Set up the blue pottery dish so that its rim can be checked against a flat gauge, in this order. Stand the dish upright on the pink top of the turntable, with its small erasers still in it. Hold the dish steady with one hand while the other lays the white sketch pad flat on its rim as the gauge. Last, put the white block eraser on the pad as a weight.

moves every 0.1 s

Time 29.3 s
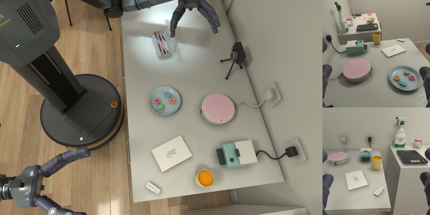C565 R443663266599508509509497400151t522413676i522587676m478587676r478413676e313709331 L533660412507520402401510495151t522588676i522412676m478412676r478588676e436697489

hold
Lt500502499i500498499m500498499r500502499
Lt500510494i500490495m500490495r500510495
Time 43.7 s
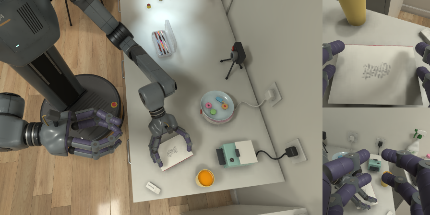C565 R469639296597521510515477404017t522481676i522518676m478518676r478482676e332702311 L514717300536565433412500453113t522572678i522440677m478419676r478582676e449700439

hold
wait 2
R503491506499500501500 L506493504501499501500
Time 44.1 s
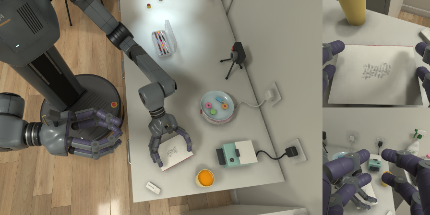C565 R469638297597522510515477404017t522481676i522518676m478518676r478482676e332702311 L514717300536566433412500453113t522572678i522440677m478419676r478582676e449700439

R506484514497499501500 L514486508502498501500
R510485527494499503500 L524483514503497502500e510493497
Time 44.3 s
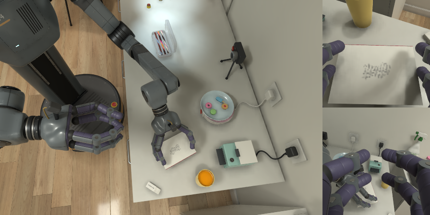C565 R471635301597523510516474405017t522481676i522518676m478518676r478482676e335701308 L518714302536567435413500451113t522572678i522440677m478419676r478582676e451699439

R513491538492498505500 L531484519503495503500e512492497
R515500544490498505500 L536484522503494503500e515489499
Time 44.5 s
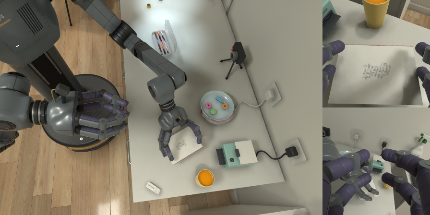C565 R473633308596527510518470406017t522481676i522518676m478518676r478482676e340699306 L524711306537569437414499448113t522572678i522440677m478419676r478582676e453697438

R517510545490498505500 L538484525504495502500e522483506
R519517544490498505500 L538485527504495502500e526479511
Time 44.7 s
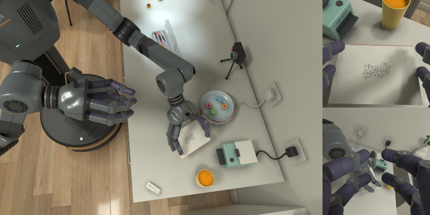C565 R478636320594532509521462410017t522481676i522518676m478518676r478482676e345697305 L534707313538572442417499444113t522572678i522440677m478419676r478582676e458694439

R521522542491497505500 L539486528504494503500
R522525539491497505500 L537488529504494503500
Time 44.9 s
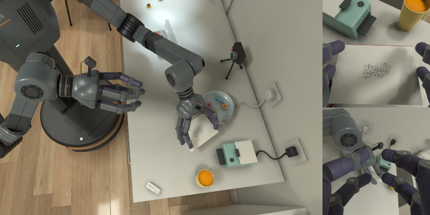C565 R481641327593536508524458413017t522481676i522518676m478518676r478482676e349697305 L541705318539574445419499441113t522572678i522440677m478419676r478582676e463689441

R524527536491498505500 L536488529503495502500
R526528534492498504500 L536488530503495502500e512487503
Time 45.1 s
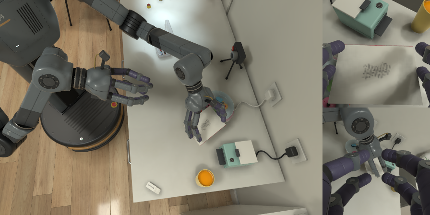C565 R488648337591541506527451417017t522481676i522518676m478518676r478482676e353696307 L551702326540576449422499437113t522572678i522440677m478419676r478582676e467686443

R527529533492498504500 L535489532504494503500e511487502
R528530530492498504500 L532490532504494503500e512487503
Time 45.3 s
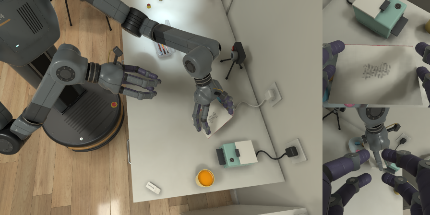C565 R494655344590544505530447421017t522481676i522518676m478518676r478482676e358696309 L559699334540579453425499434113t522572678i522440677m478419676r478582676e469683443

R529530528493498504500 L530491531504495502500e511488504
R531530527493498504500 L526493527503496502500
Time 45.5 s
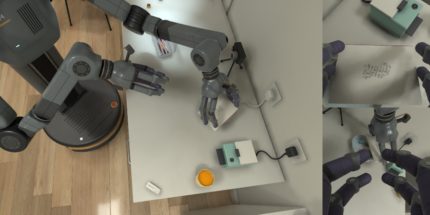C565 R501662351588547503533444424017t522481676i522518676m478518676r478482676e363696311 L565698341540581457427499431113t522572678i522440677m478419676r478582676e471680444

R532530525493498504500 L520495523502496502500
R533531523494498504500 L515498518502497501500
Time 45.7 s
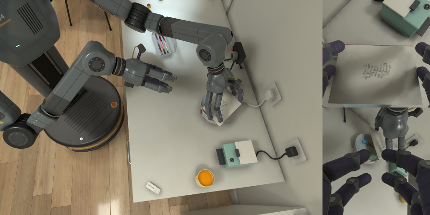C565 R508669356586550502536441428017t522481676i522518676m478518676r478482676e369695315 L569697346540582459429499429113t522572678i522440677m478419676r478582676e473678446

R533531522494498503500 L509500513
R534532520494498503500e522493513 L504500507
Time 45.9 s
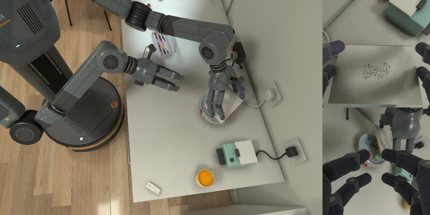C565 R516677361585553501539438431017t522481676i522518676m478518676r478482676e374694318 L571697348540582459430499429113t522572678i522440677m478419676r478582676e474677447

R535532518494499503500e523491513
R535532516494499503500
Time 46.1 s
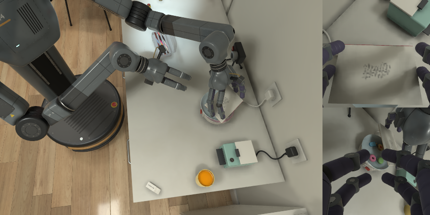C565 R524684365584555498541436435017t522481676i522518676m478518676r478482676e379692321 L571697348540582459430500429113t522572678i522440677m478419676r478582676e474677447

R535532515494498503500
R535532513495498503500
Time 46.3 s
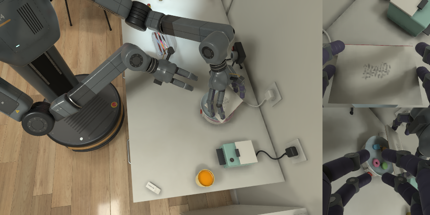C565 R532691368582557497543434439017t522481676i522518676m478518676r478482676e385689325 L571697348540582460430500429113t522572678i522440677m478419676r478582676e474677447

R533531510496499502500
R528528507
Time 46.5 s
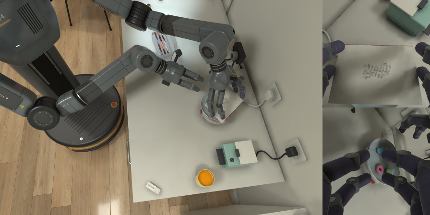C565 R539698371581558495544433441017t522481676i522518676m478518676r478482676e390687330 L571697348541582460430500429113t522572678i522440677m478419676r478582676e474677447

R522525505500499500500
R515519502e508494507
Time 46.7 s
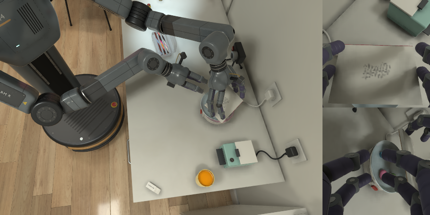C565 R543703371581558495545433441017t522481676i522518676m478518676r478482676e392686334 L571697348540582460430500429113t522572678i522440677m478419676r478582676e474677447

R510514500500500500500e505496504
R505508499e502499502 L500500500
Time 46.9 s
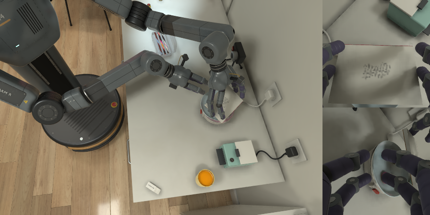C565 R546707372581558495545432442017t522481676i522518676m478518676r478482676e393685335 L571697348540582460430500429113t522572678i522440677m478419676r478582676e474677447

hold
hold
hold
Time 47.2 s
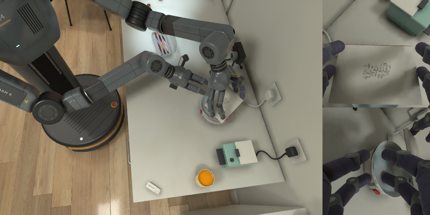C565 R546707372581558495545433441017t522481676i522518676m478518676r478482676e394685335 L571698348540582459430500429113t522572678i522440677m478419676r478582676e474677447

hold
hold
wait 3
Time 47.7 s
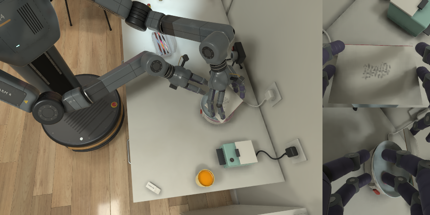C565 R546707372581558496545433441017t522481676i522518676m478518676r478482676e394685335 L571697348540582459430500429113t522572678i522440677m478419676r478582676e474677447

R507505500
R515511499
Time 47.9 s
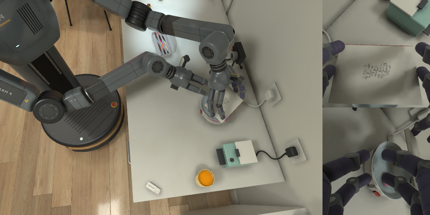C565 R548708372581558496545433441017t522481676i522518676m478518676r478482676e394684336 L571697348541582459430500429113t522572678i522440677m478419676r478582676e474677447

R516512499501500500500
R513509499
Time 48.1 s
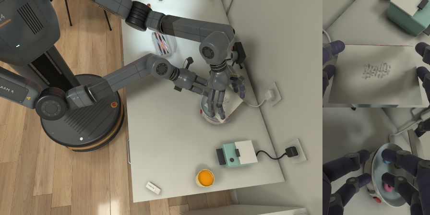C565 R552711371581558496545433441017t522481676i522518676m478518676r478482676e396683338 L571698348540582459430500429113t522572678i522440677m478419676r478582676e474677447

R507504499
hold
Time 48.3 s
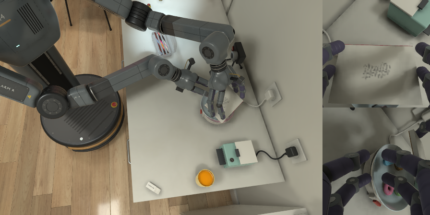C565 R553712371581558496545433441017t522481676i522518676m478518676r478482676e398682339 L571697348540582459430500429113t522572678i522440677m478419676r478582676e474677447

hold
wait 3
Rm500499500r500501500
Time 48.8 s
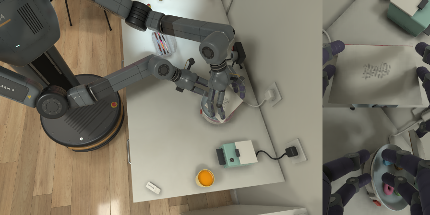C565 R553712371581558496545433441017t522481676i522518676m478518676r478482676e398682339 L571697348540582459430500429113t522572678i522440677m478419676r478582676e474677447

R500501500t500505500i500496500m500495500r500505500
R500503500
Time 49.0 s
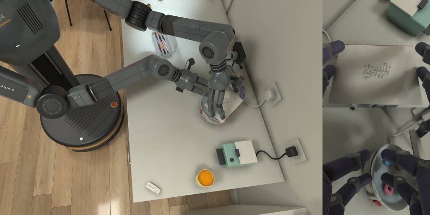C565 R553712371581558496545433441013t522484676i522516676m478516676r478484676e398682339 L571697348540582459430500429113t522572678i522440677m478419676r478582676e474677447

Rt500505500i500495500m500495500r500505500
R499501500t500505500i500495500m500495500r500505500
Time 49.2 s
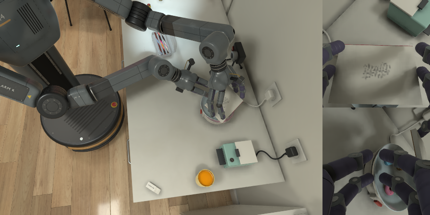C565 R553712371581558496545433441007t522487676i522514676m478513676r478487676e398682340 L571697348540582459430500429113t522572678i522440677m478419676r478582676e474677447

Rt500504500i500495500m500495500r500501500
Rt500505500i500495500m500495500r500499500
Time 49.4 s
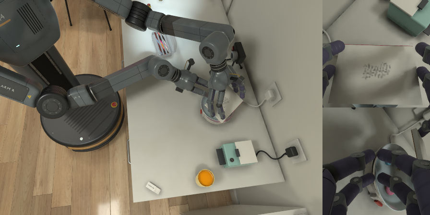C565 R553713371581558496545433441001t522490676i522510676m478510676r478488676e397682340 L571697348540582459430500429113t522572678i522440677m478419676r478582676e474677447

Rt500505500i500495500m500495500
Rt500501500i500498499m500498499r500503499
Rt500502498i500495497m500494497r500508497
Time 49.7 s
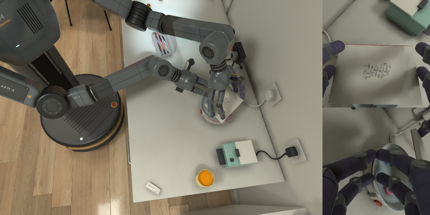C565 R553713371581558496545433441000t522492676i522508676m478508676r478488676e397682339 L571697348540582459430500429113t522572678i522440677m478419676r478582676e474677447

Rt500501499i500497498m500496498r500506498
Rt500501499
hold
L499503500
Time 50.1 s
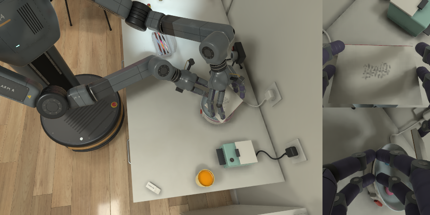C565 R553713371581558496545433441000t522492675i522508675m478508676r478488676e397682339 L571698348540582459430500429113t522572678i522440677m478419676r478582676e474677447

L498509501
L497514503500499500500
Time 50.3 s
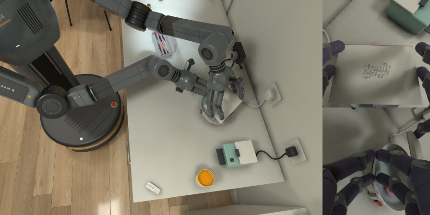C565 R553713371581558496545433441000t522491675i522508675m478508676r478488676e397682339 L571699348540582460430500429113t522572678i522440677m478419676r478582676e473678447

L496514503e494508503
L496514503
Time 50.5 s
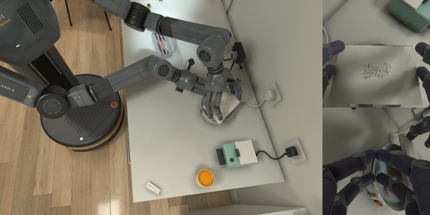C565 R553713371581558496545433441000t522491675i522508675m478508676r478488676e397682339 L570703349541582460430499428113t522572678i522440677m478419676r478582676e472680448

L496512503
L497510503
